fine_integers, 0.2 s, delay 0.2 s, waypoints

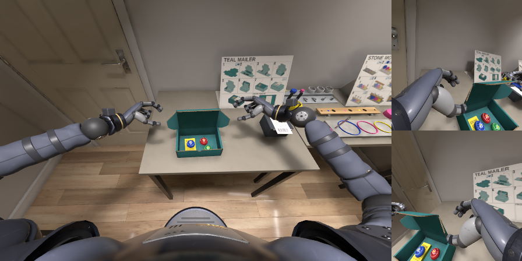R 540 -188 197, 3 84 -55, 97 10 21, 54, tips 15 12 125, 24 81 125, 6 81 125, -10 40 66, -22 39 59. L 513 160 196, 14 -83 -55, -98 -3 -21, 54, tips 15 -12 125, 23 -81 125, 7 -81 125, -10 -40 66, -22 -39 59. Base. Head 0 53. Camera 125 0 605, 60 0 -80, 0 -100 0
54050,-18843,19728,-14742,-18357,-10180,5391,1487,1215,12464,2396,8078,12547,635,8134,12535,-973,4026,6603,-2154,3905,5936,51349,16015,19643,16137,-17520,10805,5369,1483,-1240,12457,2334,-8103,12528,665,-8115,12494,-984,-4046,6578,-2156,-3941,5929,0,0,0,-4,9210

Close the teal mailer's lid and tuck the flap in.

55050,-18443,20128,-14012,-19321,-9501,5409,1499,1178,12455,2394,8096,12548,630,8093,12527,-976,4007,6519,-2136,3907,5947,52349,15615,20043,15345,-18548,10098,5356,1488,-1245,12459,2331,-8121,12529,661,-8120,12490,-991,-4014,6539,-2165,-3952,5935,4,0,-2,14,9203
